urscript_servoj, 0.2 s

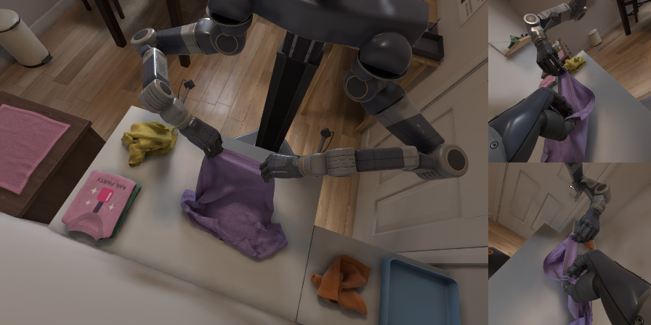R joints 75 68 -84 114 108 -74 -52, 352 -151 947, 1 17 -99, 5 99 17, 1, tips 15 42 122, 21 58 125, 4 58 124, -13 54 122, -27 55 109. L joints 60 75 -92 121 96 -53 -28, 347 60 938, 3 -15 -99, -13 98 -15, 0, tips 16 -43 121, 21 -57 124, 4 -58 125, -13 -55 122, -28 -56 109. Torso joints 547. Base. Camera 657 34 1615, -41 -9 -91, -37 92 7
servoj([1.3023, 1.1858, -1.4603, 1.9932, 1.8802, -1.2924, -0.9077]) # right
rq_move(252) # right
set_thumb([0.015, 0.042, 0.122]) # right
set_index([0.021, 0.058, 0.125]) # right
set_middle([0.004, 0.058, 0.124]) # right
set_ring([-0.013, 0.054, 0.122]) # right
set_little([-0.027, 0.055, 0.109]) # right
servoj([1.0532, 1.3139, -1.6121, 2.1043, 1.6680, -0.9313, -0.4962]) # left
rq_move(255) # left
set_thumb([0.016, -0.043, 0.121]) # left
set_index([0.021, -0.057, 0.124]) # left
set_middle([0.004, -0.058, 0.125]) # left
set_ring([-0.013, -0.055, 0.122]) # left
set_little([-0.028, -0.056, 0.109]) # left
set_torso([0.547])
set_base([0.000, 0.000, 0.0000])

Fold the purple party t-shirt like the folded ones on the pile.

servoj([1.2589, 1.2158, -1.3630, 1.9607, 1.9453, -1.2731, -0.8500]) # right
rq_move(254) # right
set_thumb([0.016, 0.046, 0.121]) # right
set_index([0.021, 0.053, 0.123]) # right
set_middle([0.004, 0.057, 0.124]) # right
servoj([1.0896, 1.3372, -1.5082, 2.0761, 1.7730, -0.9524, -0.5216]) # left
set_thumb([0.016, -0.045, 0.121]) # left
set_index([0.021, -0.054, 0.123]) # left
set_middle([0.004, -0.058, 0.124]) # left
set_little([-0.028, -0.057, 0.109]) # left
set_base([0.000, 0.000, 0.0005])
